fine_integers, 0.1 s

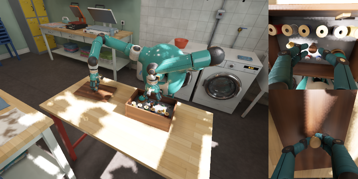R 415 -428 33, 6 1 -100, 98 16 6, 9, tips 0 -12 145, 12 12 146, -12 15 146. L 431 67 110, 0 9 -100, 2 -100 -9, 26, tips 0 22 145, 12 -21 146, -12 -22 146. Base. Camera 1074 253 679, -73 -36 -58, -46 89 3
41509,-42763,3259,20060,23665,725,868,0,-1227,14454,1151,1240,14599,-1152,1461,14630,43136,6684,10954,-30516,-346,2,2646,0,2220,14501,1151,-2102,14608,-1152,-2170,14621,0,0,0

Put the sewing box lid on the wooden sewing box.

41600,-42723,3466,20070,23624,724,23,0,1084,13115,1152,-621,13742,-1152,-723,13636,42608,8414,13153,-30551,-351,-16,2687,0,2253,14497,1151,-2155,14604,-1151,-2208,14618,20,11,4
